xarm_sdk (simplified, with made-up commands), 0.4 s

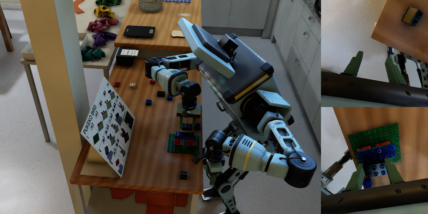R 346 63 108, 3 5 -100, 90 -43 1, 46. L 361 354 72, 0 1 -100, -23 -97 -1, 52. Base. Camera 883 1119 1164, -27 -73 -62, -94 34 1
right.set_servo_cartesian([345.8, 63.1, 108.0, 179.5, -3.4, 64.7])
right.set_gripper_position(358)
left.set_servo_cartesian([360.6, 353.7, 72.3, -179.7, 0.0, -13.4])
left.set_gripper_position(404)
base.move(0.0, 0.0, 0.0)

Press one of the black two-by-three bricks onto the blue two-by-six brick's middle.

right.set_servo_cartesian([346.4, 64.0, 103.1, 179.9, -1.4, 64.7])
right.set_gripper_position(285)
left.set_servo_cartesian([360.5, 353.9, 72.1, -179.7, 0.0, -13.3])
base.move(0.0, 0.2, 0.0)
